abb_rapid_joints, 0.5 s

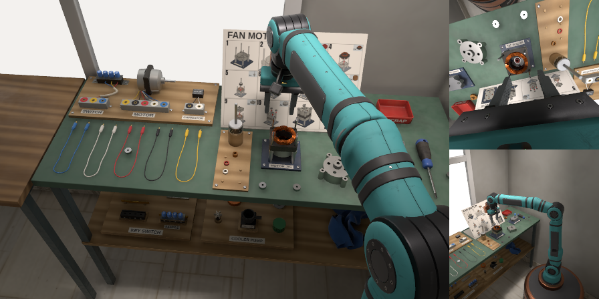R joints -41 2 94 0 84 18, 526 404 182, 0 0 -100, -40 92 0, 54. Camera -212 151 882, 58 33 -75, 49 -87 -1
MoveAbsJ [-41.0,1.7,93.5,-0.2,84.5,17.6], vmax, fine, tool0;
g_MoveTo 53.9;

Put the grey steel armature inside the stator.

MoveAbsJ [-48.9,8.3,82.9,0.1,88.4,24.9], vmax, fine, tool0;
g_MoveTo 21.9;
